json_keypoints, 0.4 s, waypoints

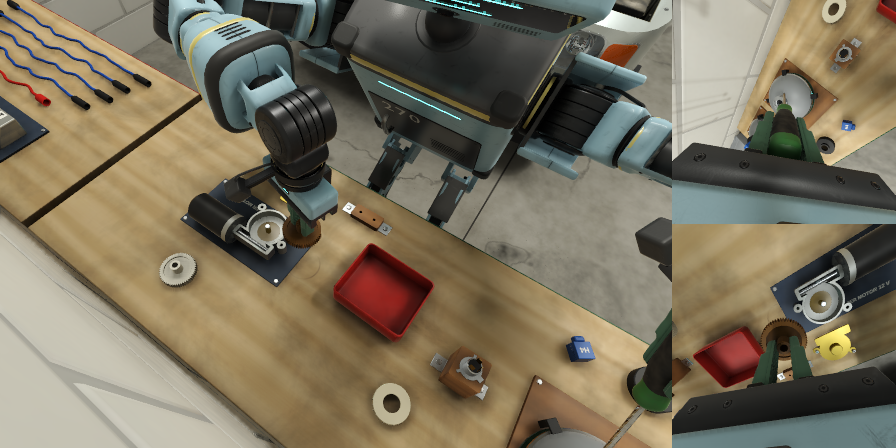R 487 -30 985, 1 -1 -100, -26 -96 1, 17. L 489 408 1141, 43 20 -88, -83 -28 -48, 29. Base. Camera 728 186 1494, -45 -28 -85, -57 82 3
{"right": {"points": [486.5, -29.1, 1104.8, 492.4, -12.2, 984.7, 482.5, -48.3, 985.0]}, "left": {"points": [436.8, 383.3, 1246.8, 468.1, 400.7, 1129.7, 509.1, 414.7, 1153.1]}, "base": [0.0, 0.0, 0.000]}

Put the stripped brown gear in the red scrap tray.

{"right": {"points": [486.9, -30.4, 1105.1, 489.9, -21.7, 985.0, 484.6, -41.0, 985.1]}, "left": {"points": [437.0, 381.6, 1247.6, 480.5, 403.3, 1137.5, 497.4, 409.0, 1147.2]}, "base": [-0.9, 43.7, 0.000]}
